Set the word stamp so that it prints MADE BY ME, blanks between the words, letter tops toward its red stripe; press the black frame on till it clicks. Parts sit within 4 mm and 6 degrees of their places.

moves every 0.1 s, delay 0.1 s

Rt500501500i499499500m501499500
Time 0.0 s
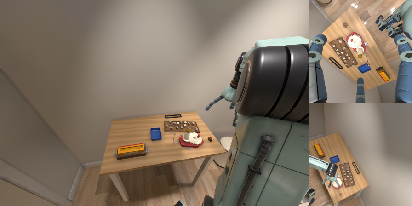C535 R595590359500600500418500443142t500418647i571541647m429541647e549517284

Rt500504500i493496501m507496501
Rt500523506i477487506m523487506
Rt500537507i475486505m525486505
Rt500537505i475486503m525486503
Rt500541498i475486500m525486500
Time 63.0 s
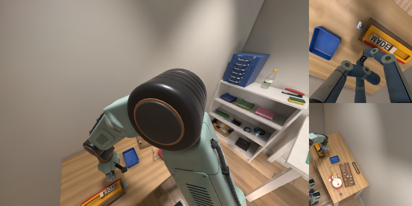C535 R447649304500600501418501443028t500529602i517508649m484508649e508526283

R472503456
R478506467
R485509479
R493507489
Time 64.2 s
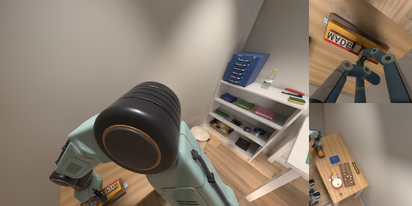C535 R438655288500600500418500443028t500529602i517508649m484508649e499530279

R501512500500498500500
R502510501
R504509502
R504506503
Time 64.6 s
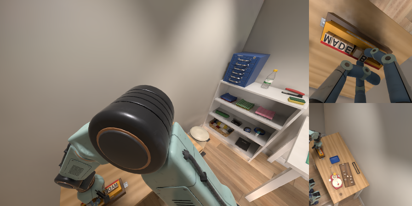C535 R439659288500600500419500442028t500529602i517508649m484508649e497532280

R504504503
hold
R501500501
hold
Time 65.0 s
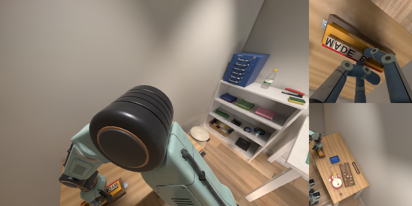C535 R440660289500600500419500442028t500529602i517508649m484508649e497532281

hold
Ri503502500m497502500
hold
hold
Ri503502500m497502500
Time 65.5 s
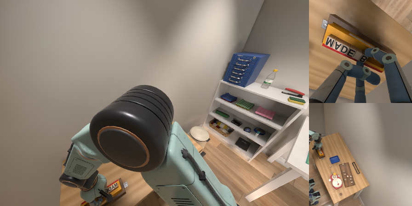C535 R440660289500600500419500442031t500529602i519510649m482509649e498532281

hold
Ri502502500m498502500
Ri502502499m498502499
Ri502502499m498502499
hold
Ri500500499m499501499
Rm500500499
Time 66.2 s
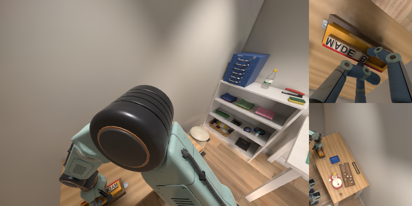C535 R440660289500600500419500442037t500529602i523513648m478512648e498532281

Rm501500499
R500498500
R502488503
R506479508500502500500
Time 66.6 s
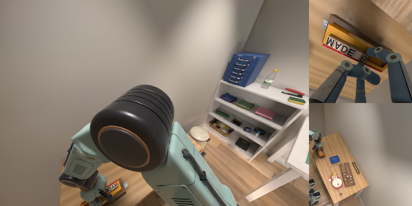C535 R440658290500600500419500442036t500529602i522512647m479512647e499531280

R517481523500506500500
R527488539500510500500
R534494549500514500500
R535498551500518499500
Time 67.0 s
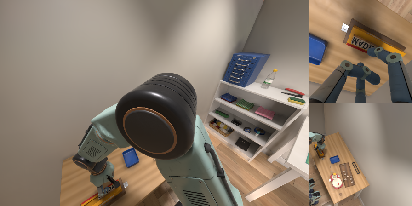C535 R450652305499600500411499454036t500529602i522512647m479512647e509526284

R536500551500520499500
R535500552501521500500
R536500553501522500500
R537500553501521499500
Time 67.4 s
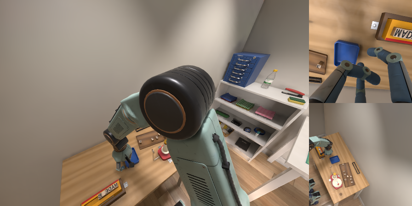C535 R466652328499600500401499484036t500529602i522512647m479512647e515526291

R536500552500521499500
R535500552500521499500
R535500554501521499500
R536500554501522499500
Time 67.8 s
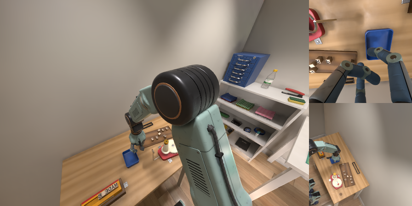C535 R481652352500600499401500516036t500529602i522512647m479512647e519529300

R535500552501521500500
R536501552501521500500
R535505552501521499500
R535509553501521499500
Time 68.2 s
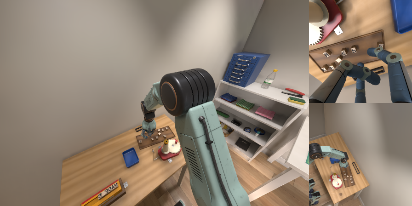C535 R497653375499600500411500547036t500529602i522512647m479512647e523535312

R533514550501518499500
R530519544501514500500
R522521533501509500500
R515520523501505500500
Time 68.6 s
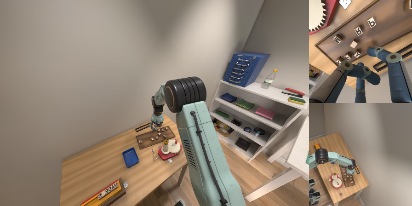C535 R509660394499600500424500565036t500529602i522512647m479512647e526545325

R507513511
hold
hold
hold
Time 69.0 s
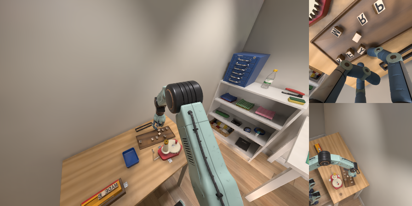C535 R511663397499600500425499566036t500529602i522512647m479512647e527548328

hold
hold
R502506499500501499500
R504512497
R504515497
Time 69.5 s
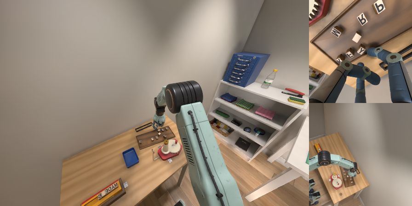C535 R512665396500600500425500566036t500529602i522512647m479512647e527549328

R502514499
R501512499
R500508500
R500504500
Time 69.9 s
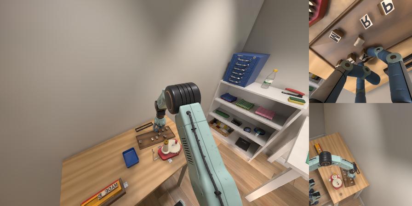C535 R513671396500600500425500567036t500529602i522512647m479512647e527551330

hold
hold
hold
Ri497499501m503498501
hold
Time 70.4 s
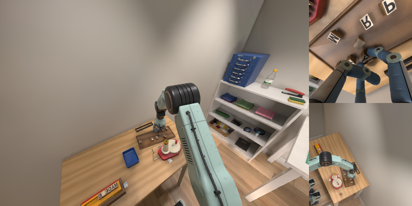C535 R513671396500600500425500567036t500529602i522512647m479512647e527551330

hold
Ri497498501m503498501
hold
Ri497498500m503498500
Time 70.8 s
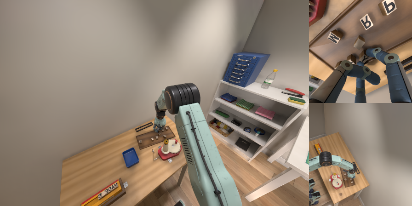C535 R513671396500600500425500567032t500529602i519511649m482510648e527551330

Ri496497499m504498499
Ri495497499m505498499
Ri495497498m505498499
Ri495499498
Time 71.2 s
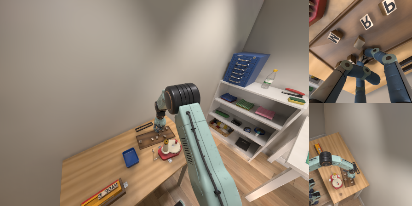C535 R513671396500600500425500567028t500529602i517508649m484509648e527551330

hold
hold
R500490500i496501499
R499479498
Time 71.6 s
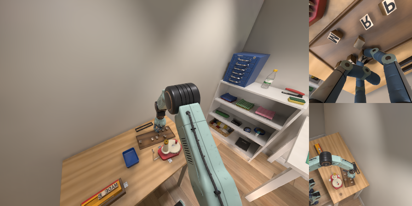C535 R513671396500600500425500566028t500529602i516508648m484508649e527550329

R493470491500503500500
R486465481500506500500
R478467470500511500500
R471473460499516500500
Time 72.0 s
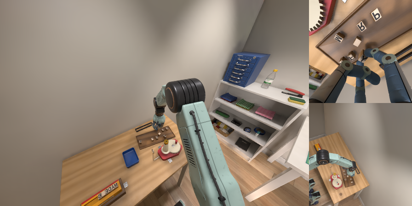C535 R509657390500600501430500571028t500529602i516509648m484508649e526540320

R467481455499520500500
R466488454500523500500
R465494453500524500500
R465498453499525500500
